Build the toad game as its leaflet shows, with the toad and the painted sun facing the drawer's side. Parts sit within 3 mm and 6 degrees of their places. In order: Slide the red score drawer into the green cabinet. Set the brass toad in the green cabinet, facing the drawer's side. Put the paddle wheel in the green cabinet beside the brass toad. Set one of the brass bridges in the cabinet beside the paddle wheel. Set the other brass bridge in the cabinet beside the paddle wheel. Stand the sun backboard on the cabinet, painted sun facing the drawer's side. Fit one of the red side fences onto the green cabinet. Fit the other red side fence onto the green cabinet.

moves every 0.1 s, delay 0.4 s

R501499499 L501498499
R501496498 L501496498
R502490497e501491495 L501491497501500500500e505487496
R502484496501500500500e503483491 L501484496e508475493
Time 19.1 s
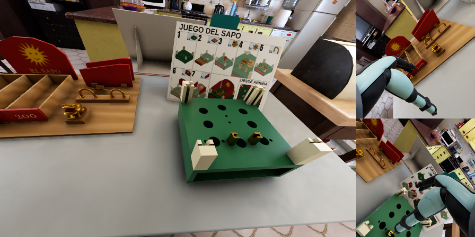C545 R516494290500600500476500597081t513490603i518589604m503590605e587486269 L413535269500600500524500403080t513510603i518411604m503410605e388504179 E485521

R502478494e504476490 L501477495e507468495
R502475495501500501500e503474491 L501475496e506466497
R501472499e501473491 L501472498501500500500e506465498
R501474500e501474491 L500474499e506467498
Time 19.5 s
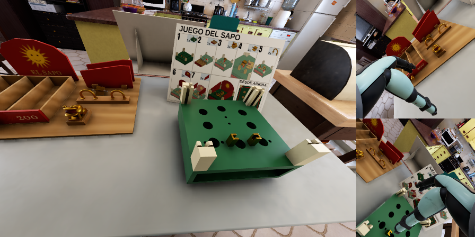C544 R516494291500600500476500597081t513490603i518589604m503590605e588485268 L412535271500600501524501403080t513510603i518411604m503410605e390503178 E485521

R501478500e501476493 L500478499e505469499
R501479500e501477494 L501478499e505469499
R501479500e501476494 L501478499e505469499
R501478499e501476493 L500478499e506469500
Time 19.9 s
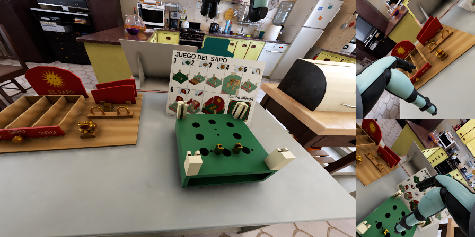C541 R514497297500600501475499597081t513490603i518589604m503590605e586489273 L410538277500600502525502403080t513510603i518411604m503410605e391504184 E485521

R501480499e501477494 L500480499e506470500
R501481500e500478495 L501480499e506470500
R501479500e500478495 L501479499e507470500
R501479500e499478495 L500479500e507471501
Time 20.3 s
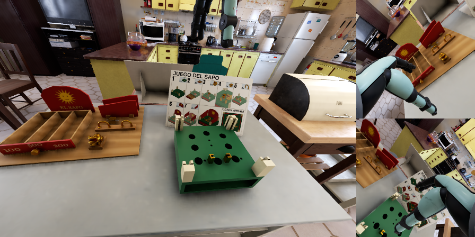C537 R512502305500600501475499597081t513490603i518589604m503590605e585492277 L408542284500600501525501403080t513510603i518411604m503410605e392504189 E485521

R501482500e500479496 L501481500e506472502
R501481500500500500500e500478495 L501480499e506472501
R500480500e499478495 L500480499e506472501
R500479501e498478495 L500479500500500500500e507472503
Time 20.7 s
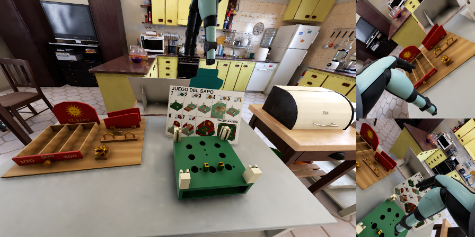C534 R509506313500600501474499597081t513490603i518589604m503590605e583493281 L406547292500600501525501403080t513510603i518411604m503410605e393502196 E485521

R500480501500500500500e499479496 L500480500e507473503
R501483501e499480497 L501482500e506474503
R501487501e501481498 L501486500500500500500e505475504
R501492501500500500500e500488499 L500492500e503483504
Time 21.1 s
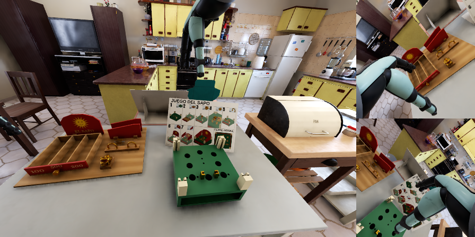C531 R507509320500600501474499597081t513490603i518589604m503590605e582496285 L404550298500600501526501403080t513510603i518411604m503410605e394503202 E485521

R501497501e499496501 L500497500500500500500e501494504
hold
hold
L501497499
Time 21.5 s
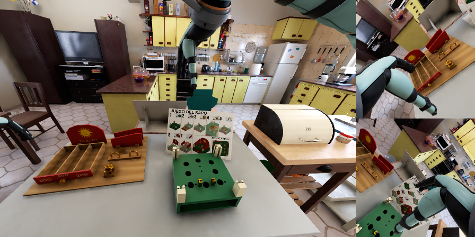C529 R505514326500600500474500597081t513490603i518589604m503590605e580498289 L403554304500600501526501403080t513510603i518411604m503410605e395502208 E485521

hold
E503501
E519504
E545509
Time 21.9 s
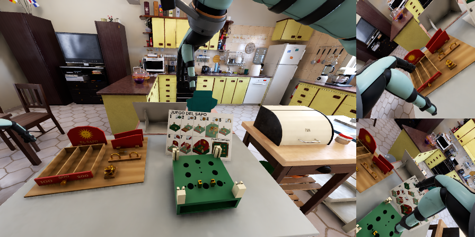C529 R505515327500600500474500597081t513490603i518589604m503590605e580497289 L402555304500600500526500403080t513510603i518411604m503410605e395501209 E485521

E577515
E607520
E632525
E647528
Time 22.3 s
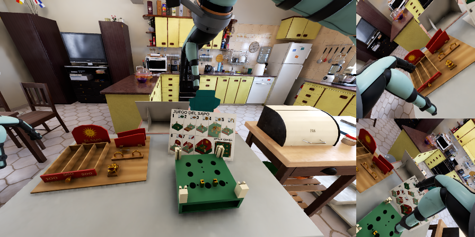C529 R510514327500600500478500598081t513490603i518589604m503590605e583497286 L406555308500600501522501402080t513510603i518411604m503410605e394501213 E487522

R500498498 E653530
E649529
E636526
E613522
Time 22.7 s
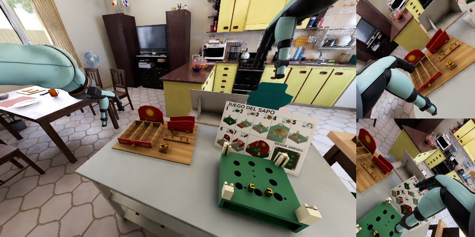C535 R560512308500600500532500595081t513490603i518589604m503590605e602495235 L462552347500600500468501405080t513510603i518411604m503410605e403499271 E519528

E583516
E549509
hold
hold
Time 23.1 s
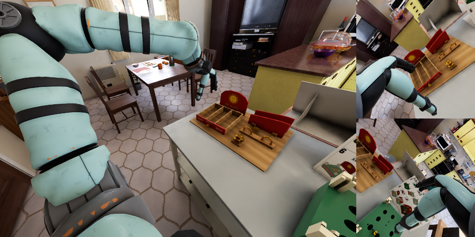C539 R596510260500600500581500559081t513490603i518589604m503590605e588493177 L538551348501600500419501441080t513510603i518411604m503410605e446497320 E554534

hold
hold
hold
hold
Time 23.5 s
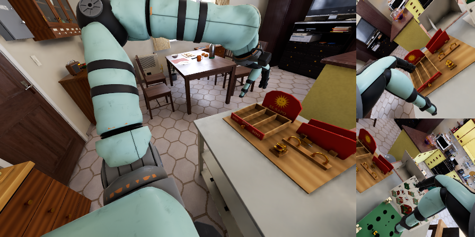C540 R600510244500600500589500545081t513490603i518589604m503590605e578493163 L557551340501600500411501455080t513510603i518411604m503410605e462497328 E564536

hold
B499504496
B498512489
B497521482
B496529475
B494537468
B493545461
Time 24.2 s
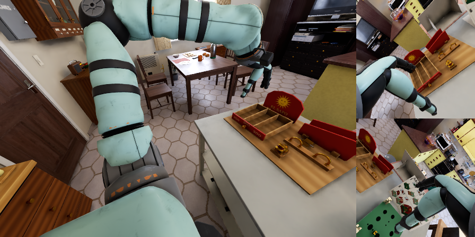C539 R600510244500600500590500544081t513490603i518589604m503590605e577493164 L557551340500600500410501456080t513510603i518411604m503410605e462497330 E564536

B493551456
B493556451
B492561447
B492565444
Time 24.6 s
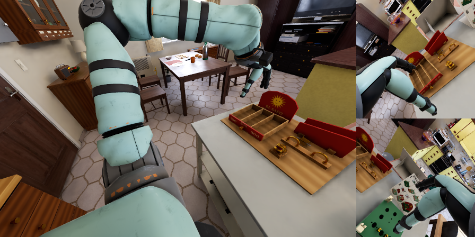C539 R600510244500600500590500544081t513490603i518589604m503590605e577493164 L557551341501600500410501456080t513510603i518411604m503410605e462497329 E564536

B492567442
B492569440
B491569440
B491568441
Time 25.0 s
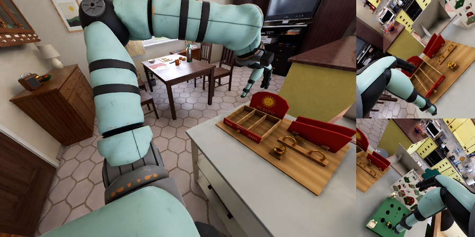C539 R600510244500600500590500544081t513490603i518589604m503590605e578493164 L558551340500600500410501456080t513510603i518411604m503410605e462497329 E564536

B492566442
B493563445
B493558449
B493553454
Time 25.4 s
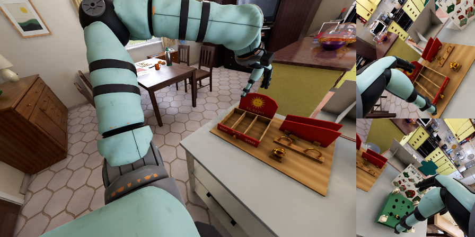C540 R600510244500600500590500544081t513490603i518589604m503590605e575493164 L558551340501600500410501456080t513510603i518411604m503410605e463497332 E564536

B493547460
B494540465
B495532471
B496525479
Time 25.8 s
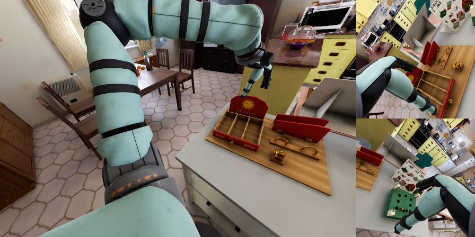C540 R600510244500600500590500544081t513490603i518589604m503590605e579493163 L558551340501600500410501456080t513510603i518411604m503410605e464497328 E564536

B498516487
B499507494
hold
hold
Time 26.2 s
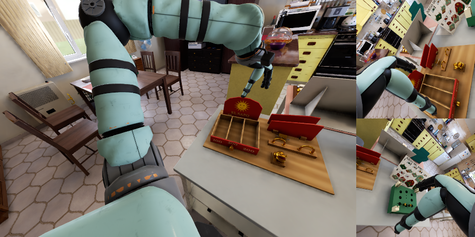C540 R600510243501600500590500544081t513490603i518589604m503590605e579493162 L558551340501600500410501456080t513510603i518411604m503410605e464497327 E564536

hold
hold
hold
hold
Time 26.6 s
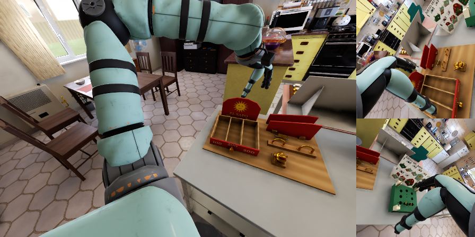C540 R600510243500600500590500544081t513490603i518589604m503590605e578493162 L558551340501600500410501456080t513510603i518411604m503410605e463497328 E564536

hold
hold
hold
L498498501
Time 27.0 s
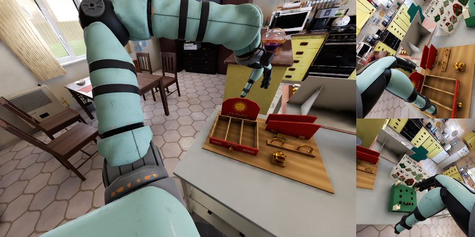C540 R600510244500600500590500544081t513490603i518589604m503590605e578493163 L558551340501600500410501456080t513510603i518411604m503410605e462497328 E564536

L496496508501501499500
L493495518502503498500
L489495529503505497500
L485498539504507496500
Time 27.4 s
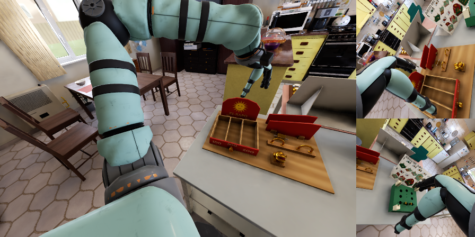C540 R600510244500600500590500544081t513490603i518589604m503590605e578493163 L557551340501600500410501456080t513510603i518411604m503410605e462497329 E564536

L482505546505508497500
L481515550506510498500
L482527549507511498500
L486540545506513499500e494566528
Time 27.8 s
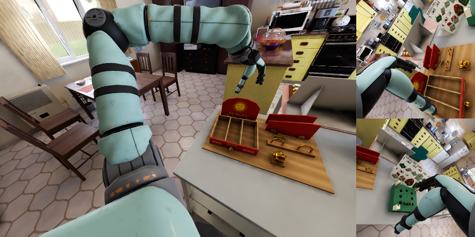C540 R600510244500600500590500544081t513490603i518589604m503590605e578493163 L555549348504600502409504460080t513510603i518411604m503410605e458503334 E564536

L493552538506515501500e503564521
L501562526506517503500e510569517
L512567511506520503500e520571512
L521568498506521503500e528568506
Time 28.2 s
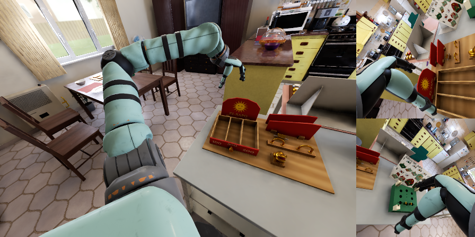C540 R600510244500600500590500544081t513490603i518589604m503590605e578493163 L548556370509599509404511474080t513510603i518411604m503410605e450526347 E564536

L526564488505521503500e532562500
L528555480505521502500e533552495
L527546476504519501500e531542492
L524535476504516501500e528533491
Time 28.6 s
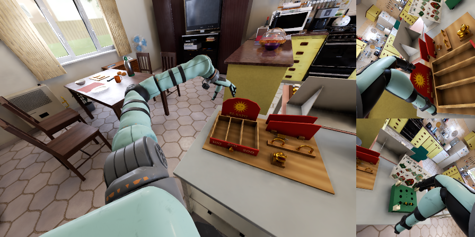C540 R600510244500600500590500544081t513490603i518589604m503590605e579493163 L549583382510598514400510501080t513510603i518411604m503410605e454556354 E564536

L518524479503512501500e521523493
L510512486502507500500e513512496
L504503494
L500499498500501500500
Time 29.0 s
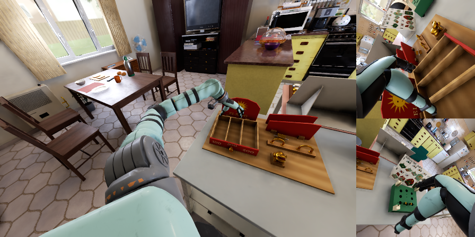C540 R600510244500600500590500544081t513490603i518589604m503590605e578493163 L562611375511598518407505535080t513510603i518411604m503410605e470582352 E564536

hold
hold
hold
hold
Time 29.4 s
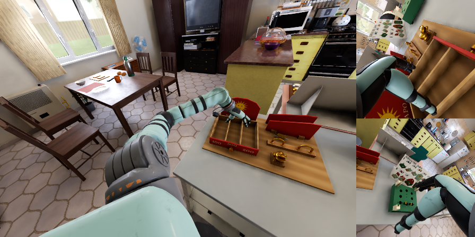C540 R600510244500600500590500544081t513490603i518589604m503590605e578493163 L566616370513597519410503544080t513510603i518411604m503410605e473585351 E564536

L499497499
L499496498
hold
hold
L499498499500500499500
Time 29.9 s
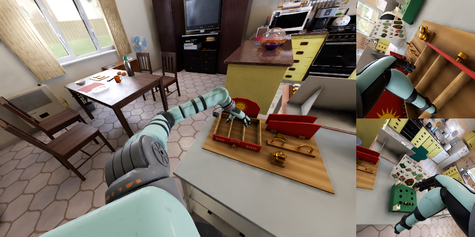C540 R600510244500600500590500544081t513490603i518589604m503590605e578493163 L566616370513597519410503544080t513510603i518411604m503410605e473585351 E564536

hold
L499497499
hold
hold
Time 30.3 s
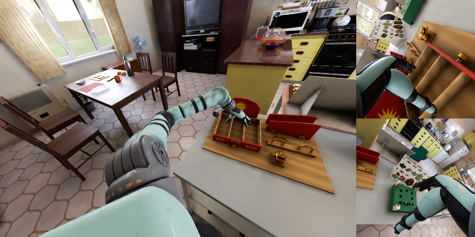C540 R600510244500600500590500544081t513490603i518589604m503590605e578493163 L566615370513597519410503544080t513510603i518411604m503410605e473585351 E564536

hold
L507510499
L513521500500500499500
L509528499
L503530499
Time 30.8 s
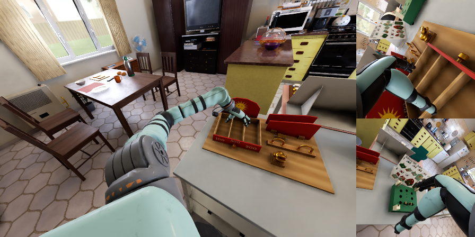C540 R600510244500600500590500544081t513490603i518589604m503590605e578493163 L566615370513597519410504544080t513510603i518411604m503410605e473585351 E564536

L500525499
L500516500
L500507500
hold
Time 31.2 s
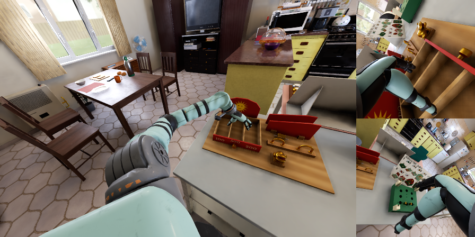C540 R600510244500600500590500544081t513490603i518589604m503590605e578493163 L570624371514597518411505544080t513510603i518411604m503410605e476589349 E564536

hold
hold
L499487498
L499474498
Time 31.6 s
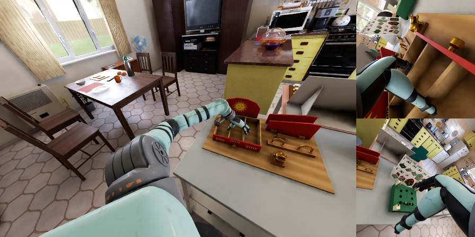C540 R600510244500600500590500544081t513490603i518589604m503590605e578493163 L570632371514597518411505544080t513511603i518410604m503410605e478593347 E564536

L499466499
L499465498
L499471498
L499480498
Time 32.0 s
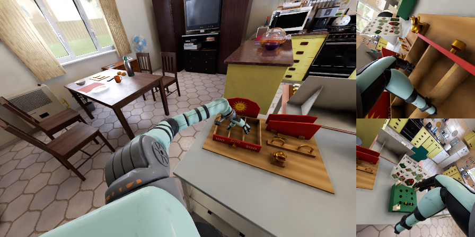C540 R600510244500600500590500544081t513490603i518589604m503590605e578493163 L570627371514597519410505544080t513511603i518411604m503410605e477591348 E564536

L499489498
hold
hold
hold
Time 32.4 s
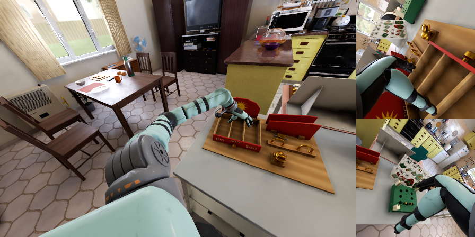C540 R600510244500600500590500544081t513490603i518589604m503590605e578493163 L570615370514597519410504544080t513511603i518411604m503410605e476585351 E564536

L503505505
L505512511500500501500
L505520510
L503526505
L501524502
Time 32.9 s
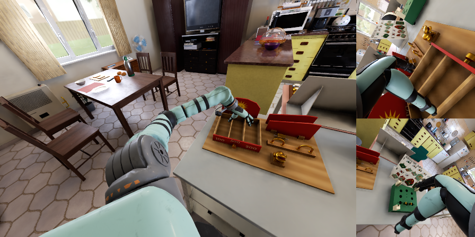C540 R600510244500600500590500544081t513490603i518589604m503590605e578493163 L570615371514597519411505544080t513511603i518411604m503410605e477585351 E564536

L499519500
L499514499
L500510500
L501505500
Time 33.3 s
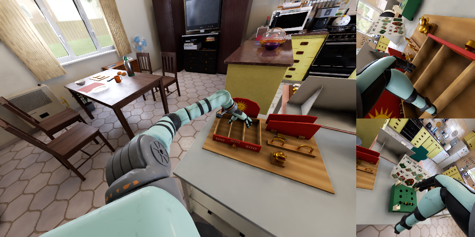C540 R600510244500600500590500544081t513490603i518589604m503590605e578493163 L572625375513598518411504544080t513511603i518411604m503410605e481589348 E564536

hold
hold
hold
Lm500506500
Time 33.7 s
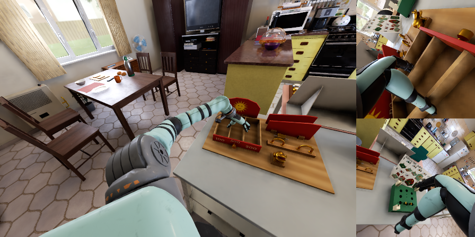C540 R600510244500600500590500544081t513490603i518589604m503590605e578493163 L572631375513597518410504544080t513511603i518411604m503410605e482592347 E564536

Lm500511500
Lm500512500
Lm500511500
Lt500484503i500510503m500502500
Lt501466504i499521504m500507500
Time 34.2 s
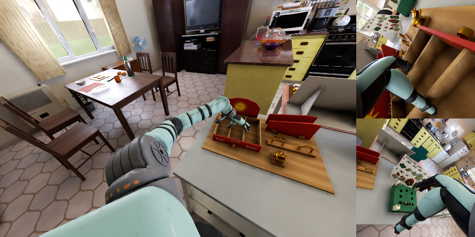C540 R600510244500600500590500544081t513490603i518589604m503590605e578493163 L572632375513597518410504544080t513511603i518410604m503413605e482592347 E564536

Lt502453501i499528504m500511500
Lt502458500i499526503m500514500
Lt502456498i500529501m500519498
hold
